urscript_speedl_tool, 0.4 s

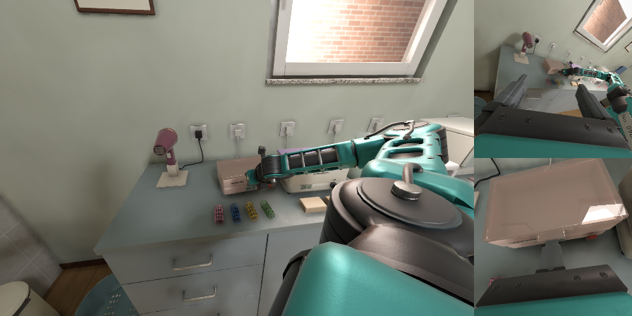R 64 406 550, -18 73 65, 96 0 27, 0. L -327 100 37, 36 23 90, 90 -34 -28, 94. Camera 479, 0 47 88, 100 0 0

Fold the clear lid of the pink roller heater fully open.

speedl(in_tool([0.064, 0.001, -0.061, 0.00, 0.02, 0.00]), a=5) # right
rq_move(254) # right
speedl(in_tool([0.000, 0.000, 0.000, 0.00, 0.00, 0.00]), a=5) # left
rq_move(0) # left
